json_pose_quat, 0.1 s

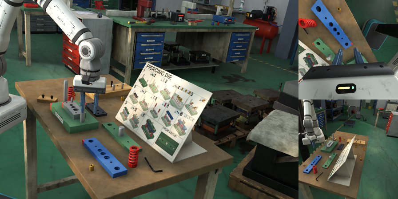R -2 -498 168, 1 0 -100, -37 93 0, 34. Base. Camera -962 -976 652, 90 24 -37, 30 -95 11
{"arm": {"position": [-0.002, -0.498, 0.168], "rotation": [0.003, -0.190, 0.982, 0.001], "gripper": 0.034}, "base": [0.000, 0.000, 0.000]}

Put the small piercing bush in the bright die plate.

{"arm": {"position": [-0.040, -0.525, 0.140], "rotation": [-0.001, -0.136, 0.991, 0.001]}}
